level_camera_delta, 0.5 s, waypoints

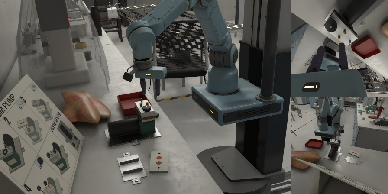R -31 410 1002, 1 100 0, -94 1 35, 40. Camera 570, -3 40 92, 100 8 0

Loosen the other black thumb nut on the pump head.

R492512478500583501500
